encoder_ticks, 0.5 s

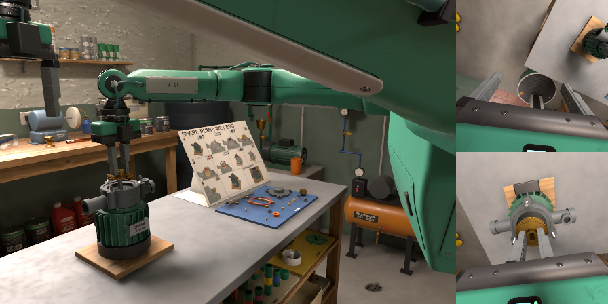R joints 91 19 -89 60 -89 91 -122, 752 -129 1052, 0 1 -100, -29 -96 -1, 21. L joints 114 33 -99 80 -71 97 -133, 657 193 1225, 0 0 -100, 0 -100 0, 110. Torso joints 684. Base. Camera 229 518 1265, 33 -92 -21, -94 -34 -1
3089,2263,1030,2735,1032,3084,661,21,3344,2420,922,2962,1239,3156,539,110,684,0,0,2048

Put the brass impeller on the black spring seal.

3081,2262,1027,2732,1028,3075,658,13,3344,2420,922,2962,1239,3156,539,110,684,0,0,2048
